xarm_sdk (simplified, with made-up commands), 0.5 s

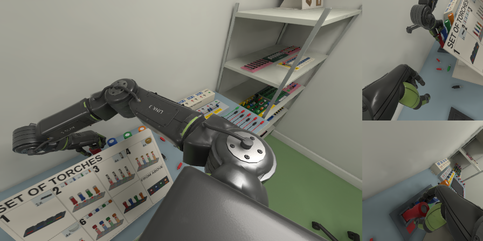R 557 -156 126, 0 -1 -100, -4 -100 1, 39, tips 15 19 124, 24 74 126, 6 73 125, -10 42 58, -22 41 53. L 557 196 231, 0 0 -100, -50 87 0, 13, tips 15 -27 124, 15 -66 125, 7 -44 74, -10 -40 66, -21 -39 60. Base. Head -59 44. Camera 68 -68 619, 37 -62 -70, -86 -51 0
right.set_servo_cartesian([556.7, -155.6, 125.9, 179.3, 0.2, -2.5])
right.set_gripper_position(349)
right.move_thumb(14.9, 18.8, 124.3)
right.move_index(24.3, 73.7, 125.6)
right.move_middle(6.3, 72.6, 125.3)
right.move_ring(-10.2, 41.8, 58.4)
right.move_little(-21.8, 40.8, 53.2)
left.set_servo_cartesian([557.0, 196.0, 231.1, -179.9, -0.1, -149.9])
left.set_gripper_position(113)
left.move_thumb(15.1, -27.1, 124.4)
left.move_index(15.2, -66.2, 125.5)
left.move_middle(6.6, -43.6, 74.3)
left.move_ring(-9.9, -39.8, 65.7)
left.move_little(-21.2, -39.1, 59.7)
base.move(0.0, 0.0, 0.0)
head.move(-59.1, 44.1)

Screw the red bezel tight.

right.set_servo_cartesian([556.4, -157.8, 126.4, 180.3, 0.5, 51.6])
right.set_gripper_position(381)
right.move_thumb(15.0, 17.1, 124.4)
right.move_index(24.3, 75.1, 125.7)
right.move_middle(6.3, 74.9, 125.3)
right.move_ring(-10.1, 38.9, 63.2)
right.move_little(-21.9, 40.8, 57.0)
left.set_servo_cartesian([556.5, 195.6, 231.5, -179.9, -0.1, -149.9])
left.set_gripper_position(110)
left.move_thumb(15.5, -27.3, 124.4)
left.move_index(14.7, -65.7, 125.3)
left.move_middle(6.5, -43.7, 74.3)
left.move_ring(-10.0, -39.9, 65.7)
left.move_little(-20.9, -39.0, 59.7)
head.move(-59.0, 44.1)
